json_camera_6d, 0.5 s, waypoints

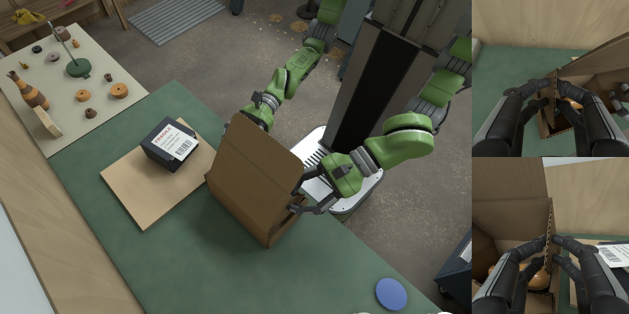R -10 -18 730, -57 75 -33, -81 -47 35, 0, tips 18 -6 146, 18 8 146, -18 8 147, -18 -6 146. L 122 97 618, -78 53 32, -45 -84 31, 0, tips 18 8 146, 18 -7 146, -18 -9 145, -18 6 146. Base. Camera 1610, -5 -51 -86
{"right": {"position": [-0.010, -0.018, 0.730], "rotation": [-0.104, -0.470, -0.877, -0.812, -0.469, 0.347], "gripper": 0.000, "thumb": [0.018, -0.006, 0.146], "index": [0.018, 0.008, 0.146], "middle": [-0.018, 0.008, 0.147], "ring": [-0.018, -0.006, 0.146]}, "left": {"position": [0.122, 0.097, 0.618], "rotation": [-0.434, -0.096, -0.896, -0.448, -0.840, 0.307], "gripper": 0.000, "thumb": [0.018, 0.008, 0.146], "index": [0.018, -0.007, 0.146], "middle": [-0.018, -0.009, 0.145], "ring": [-0.018, 0.006, 0.146]}, "base": [0.000, 0.000, 0.000]}

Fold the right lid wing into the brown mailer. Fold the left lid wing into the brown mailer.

{"right": {"position": [-0.010, -0.015, 0.731], "rotation": [-0.105, -0.467, -0.878, -0.813, -0.468, 0.347], "gripper": 0.001, "thumb": [0.018, 0.001, 0.143], "index": [0.018, -0.001, 0.142], "middle": [-0.018, -0.003, 0.143], "ring": [-0.018, 0.006, 0.141]}, "left": {"position": [0.131, 0.089, 0.616], "rotation": [-0.442, -0.101, -0.891, -0.442, -0.840, 0.315], "gripper": 0.003, "thumb": [0.018, 0.010, 0.146], "index": [0.018, -0.009, 0.146], "middle": [-0.018, -0.012, 0.146], "ring": [-0.018, 0.009, 0.146]}, "base": [0.000, 0.000, 0.000]}
